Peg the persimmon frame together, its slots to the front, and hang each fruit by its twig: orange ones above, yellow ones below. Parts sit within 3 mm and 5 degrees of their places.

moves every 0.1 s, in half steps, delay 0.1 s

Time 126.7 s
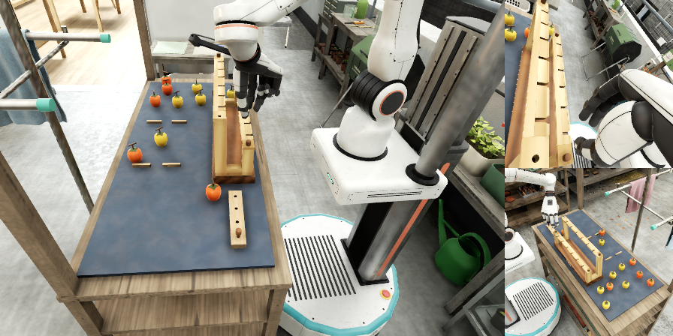C540 R505607434499600502544499590029t522541676i534591678m509592677r486557594l470555584e582501434

R493550403496486500500
R493550403496486500500
R492550401496486500500
R492550401497488502500
R494552400498488501500
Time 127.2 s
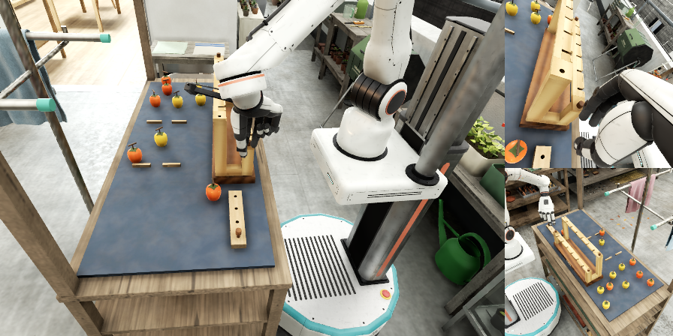C540 R503621407499600502533499595029t522541676i534591678m509592677r486557594l470555584e571505423

R494552400497486499500
R493552403496486500500
R491552404496486500500
R493552403496486500500
R493550410496488500500
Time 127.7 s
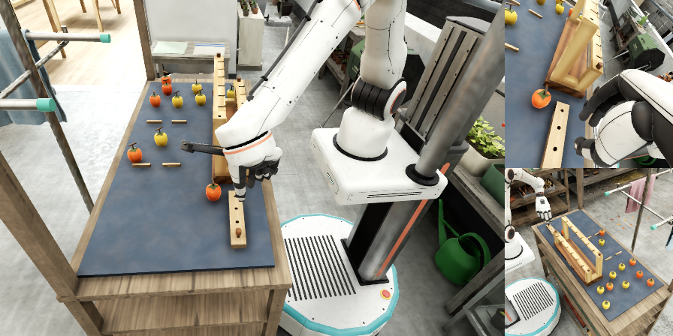C540 R502636380499600502520498598029t522541676i534591678m509592677r486557594l470555584e561514405

R494550425497490502500
R496546452497492502500
R497538479
R497522495
R498506501497500499500
